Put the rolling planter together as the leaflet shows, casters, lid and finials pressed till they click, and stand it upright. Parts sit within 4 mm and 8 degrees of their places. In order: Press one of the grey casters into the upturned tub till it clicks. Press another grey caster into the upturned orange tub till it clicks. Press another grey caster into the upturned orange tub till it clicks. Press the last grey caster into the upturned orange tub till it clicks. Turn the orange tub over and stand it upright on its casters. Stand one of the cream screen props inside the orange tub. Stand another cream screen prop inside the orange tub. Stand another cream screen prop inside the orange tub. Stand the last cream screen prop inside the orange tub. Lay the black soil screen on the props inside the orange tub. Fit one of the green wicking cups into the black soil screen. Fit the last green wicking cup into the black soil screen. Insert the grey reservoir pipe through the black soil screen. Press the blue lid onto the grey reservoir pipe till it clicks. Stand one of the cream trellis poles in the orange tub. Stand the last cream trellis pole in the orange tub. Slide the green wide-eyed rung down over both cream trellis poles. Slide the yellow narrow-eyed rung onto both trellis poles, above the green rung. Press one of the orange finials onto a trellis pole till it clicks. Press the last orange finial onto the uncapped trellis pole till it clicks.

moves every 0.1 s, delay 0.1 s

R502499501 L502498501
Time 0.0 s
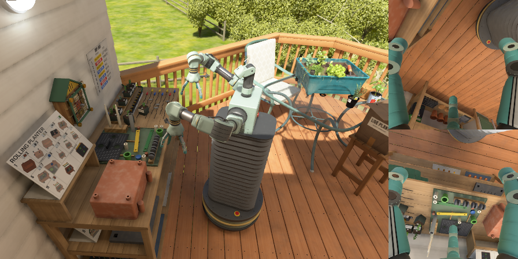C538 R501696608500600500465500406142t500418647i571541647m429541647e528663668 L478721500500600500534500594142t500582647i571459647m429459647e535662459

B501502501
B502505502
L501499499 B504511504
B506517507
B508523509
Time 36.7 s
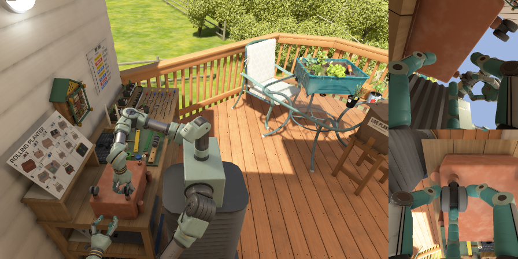C538 R415747439500600502416499554039t500472646i526516646m479512646e417681509 L395775412505500600414450505062t500539647i534481646m466481646e462770344

hold
R501503501t500513495i485490493m514494494
R501507501t500522490i474483485m525487486
R501510501t500531483i463477474m535481475
R501511501
R501510500
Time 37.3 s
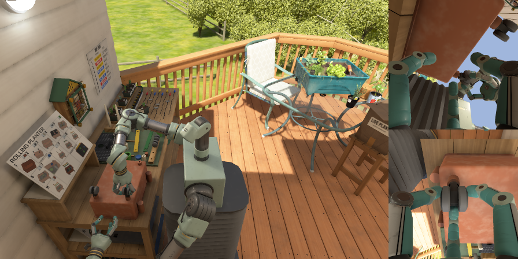C538 R416750440500600502416499554036t500474645i525516646m481512645e417684508 L395775412505501600414450505062t500539647i534481646m466481646e462770344

R501508500m533481476
R501509500m533481477
R500511500
R500512501
Rt500529485i464477476m534479474
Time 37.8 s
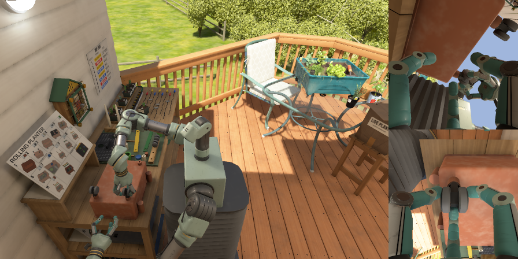C538 R416752439499600501416499554036t500474645i524516645m481512645e416685508 L395775413505501600414450505062t500539647i534481646m466481646e462770344

R500507501
R500502501501500499500
R500497500
R500493500
hold
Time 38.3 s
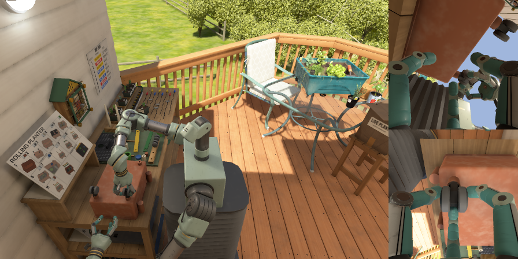C538 R415751439500600502416499553036t500473645i524516645m481511645e416684508 L395775413505500600414450505062t500539647i534481646m466481646e462770344

R501494501
Rm533481475
hold
hold
hold
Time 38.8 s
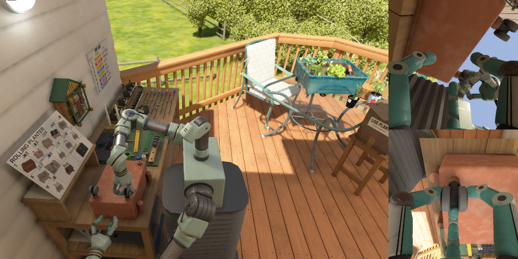C538 R415750440500600502416499554036t500473645i524516645m481511645e417683508 L395775412505501600414450505062t500539647i534481646m466481646e462770343

R501498500
R501500500t500523489i472482483m526485483
R502501500t500508497i489493496m510494496
R502500501t500499500i501500500m499500500
Rt500498500i501501500m499501500
Rt500497500i502501500m498501500
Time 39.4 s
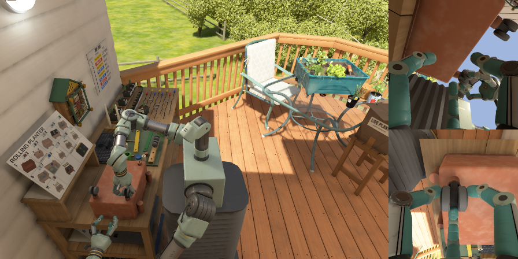C538 R415751439500600502416499554041t500471646i527517646m479512646e416684508 L395775412505500600414450505062t500539647i534481646m466481646e462770344

Rt500497500i502501500m497502500
Rt500495500i505502500m491505500
Ri505501500
Rt500497501i503500501m494503501
Ri500499501
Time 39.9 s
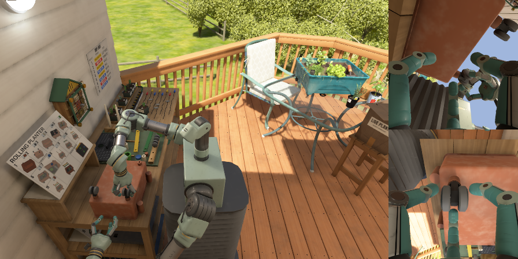C538 R415751439500600502416499554055t500465646i532519646m471517646e416684508 L395775412505500600414450505062t500539647i534481646m466481646e462770344

Rm498501501
Ri499499500
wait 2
R501489501
R501479502t500499500i501500500m499501500
R502467506500503500500
R503462513500506501500
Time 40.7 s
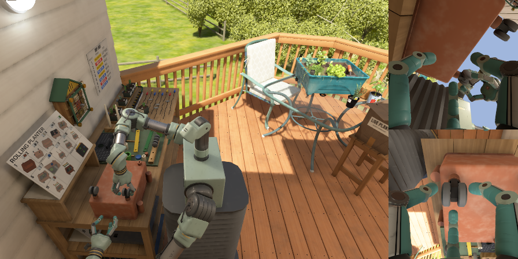C538 R415746440500600502416499554057t500464647i532518647m468518647e418680509 L395775412505500600414450505062t500539647i534481646m466481646e462770344

R505466530500511501500
R507474547500515500500
R508483560500518500500
R508489565500519500500
R509493567500519500500
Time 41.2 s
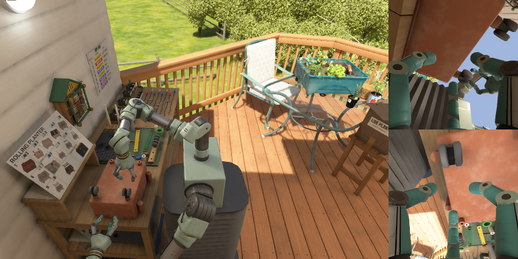C538 R418735459500600501430499571057t500463647i532518647m468519647e425675528 L395775413505500600414450505062t500539647i534481646m466481646e462770344

R509496567500519500500
R510497567500519500500
R510498567500519500500
R509498566500519500500
R509499566500519500500
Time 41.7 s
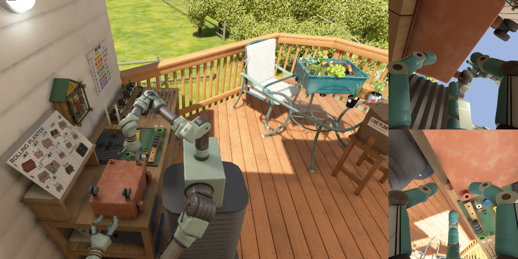C538 R421734485500600501450499587057t500463647i532518647m468519647e438677550 L395775413505501600414450505062t500539647i534481646m466481646e462770344

R509500566501519500500
R509501566501519500500
R509502566501519500500
R509503565500519500500
R509505565500519500500
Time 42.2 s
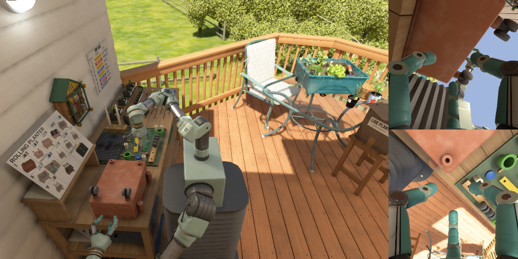C538 R424735514500600500477500597057t500463647i532518647m468519647e460684571 L395775413505501600414450505062t500539647i534481646m466481646e462770344

R509506565500519501500
R509508565501519500500
R509510565501520500500
R509513564501520500500
R508517563501519500500
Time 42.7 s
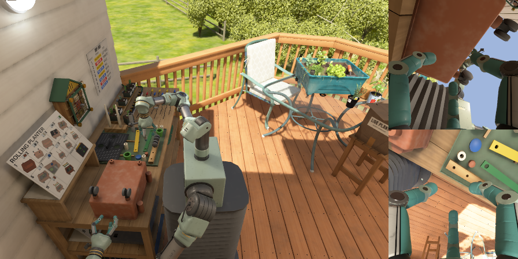C538 R428739546500600499510501600057t500463647i532518647m468519647e485699583 L395775413505501600414450505062t500539647i534481646m466481646e462770344

R508524560501519500500
R507531556501519500500
R507540547501519500500
R505546538501518500500
R504549525501517500500
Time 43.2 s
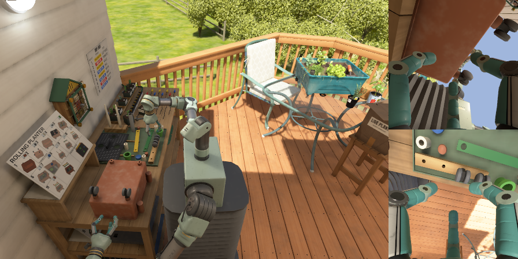C538 R430752567500600499535501594057t500463647i532518647m468519647e496707585 L395775413505501600414450505062t500539647i534481646m466481646e462770344

R503547515501515501500e509512499
R502540507501513501500
R501531503500510501500
R501519500500506501500
hold
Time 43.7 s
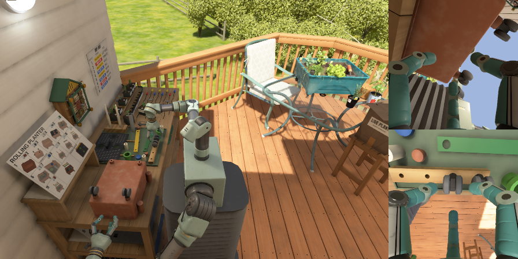C538 R431771573500600500553500585057t500463647i532518647m468519647e500712586 L395775413505501600414450505062t500539647i534481646m466481646e462770344

hold
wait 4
R501498498
hold
hold
hold
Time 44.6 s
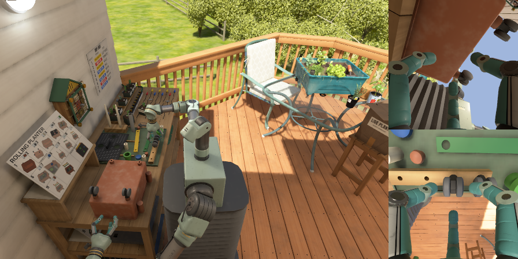C538 R431772573499600500554501584057t500463647i532518647m468519647e501712586 L395775413505501600414450505062t500539647i534481646m466481646e462770344

R501507499
R501517499500500499500
R502523499
R501523499t500504500i496498500m504497500
R502519499t500505500i495498500
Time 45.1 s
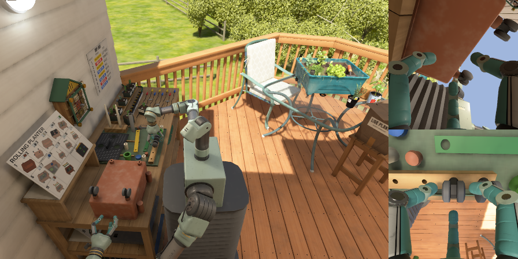C538 R431779573500600500554500584056t500464647i531518647m469518647e500712585 L395775413505501600414450505062t500539647i534481646m466481646e462770344

R502513499t500505500i495497500m505497500
R502506499t500505500i495497500m505497500
Rt500505500i495497500m505497500
Rt500501500i499500500m505497500
Rt500499500m505497500
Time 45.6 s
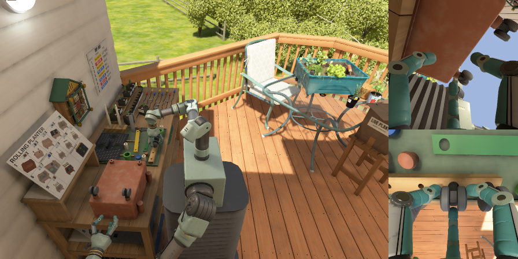C538 R431783573500600500554500584043t500470647i526516647m476514647e499712585 L395775413505501600414450505062t500539647i534481646m466481646e462770344

R501499500m505497499
Rt500503499i497498499m502499499
Rt500507498i493495497m504498498
Rt500510497i489493496m508496497
Rt500511496i488492495m510494495
R501498499t500510497m510494496
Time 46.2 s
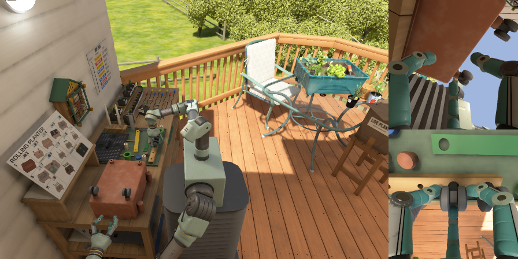C538 R431783573500600500554500584039t500471647i525516647m479512646e499712585 L395775413505501600414450505062t500539647i534481646m466481646e462770344

Ri489491496
hold
R501495499
R501490499
R501482499
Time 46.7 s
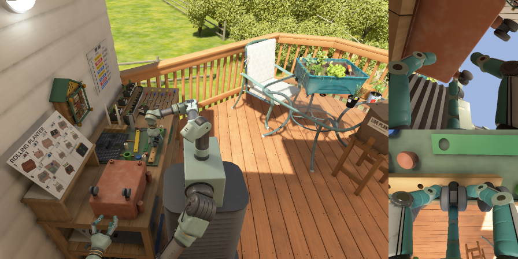C538 R431783573500600500554500584038t500471647i525516647m480512646e499712585 L395775413505501600414450505062t500539647i534481646m466481646e462770344

R500473498501497500500
R495466492500491500500
R487462482500484500500
R477462471500477500500
R469464461500472500500
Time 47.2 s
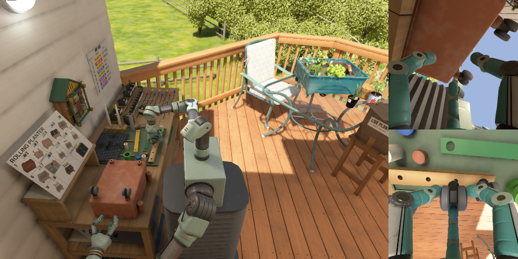C538 R429772571500600500546500589038t500471647i525516647m480512646e498710585 L395775413505501600414450505062t500539647i534481646m466481646e462770344

R463467454500469500500
R461470451500468500500
R460472449500468500500i489490495m509495496
R461474449500468500500
R460474449500468500500
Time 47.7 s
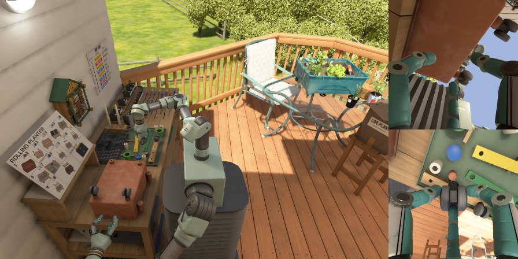C538 R413759552501600500503500600038t500471647i525515647m480512646e477699581 L395775413505501600414450505062t500539647i534481646m466481646e462770344

R460475449499468500500
R459475449499468500500
R459476448499468501500
R460476449500468501500
R461477450500468501500
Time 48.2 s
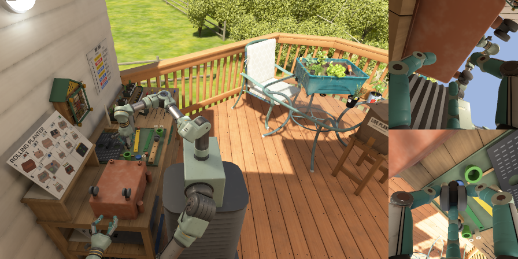C538 R395748530501600500456500590038t500471647i525515647m480512646e454687568 L395775413505501600414450505062t500539647i534481646m466481646e462770344

R463478453500470501500
R467480457500474500500
R473483464500478500500
R479486472500483500500
R486490481499488501500
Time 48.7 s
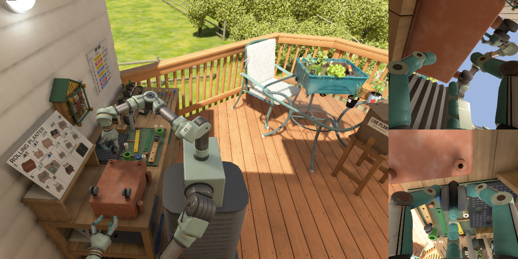C538 R378739509501600501421500561038t500471647i525515647m480512646e435678548 L395775413505501600414450505062t500539647i534481646m466481646e462770344

R493494490499493501500
R497497496
hold
Rm508494497
hold
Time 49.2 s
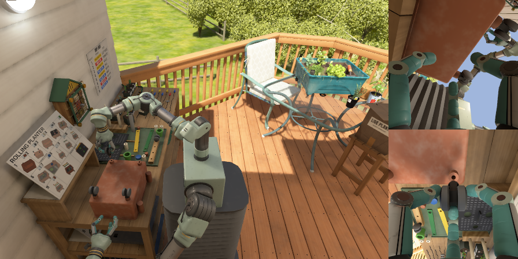C538 R375738506500600500416500554038t500471647i525515647m480512646e434678545 L395775413505501600414450505062t500539647i534481646m466481646e462770344

hold
R502498500
R502500500
R502506501502501500500
R502514502503502499500
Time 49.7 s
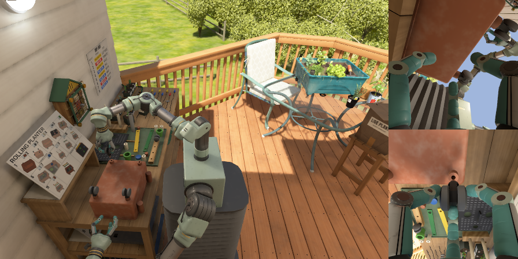C538 R375738506500600500416500554038t500471647i525515647m480511646e434678545 L395775413505501600414450505062t500539647i534481646m466481646e462770344

R502517502
R502516501
R502512500i490490495m508495496
R501508500
R501505500
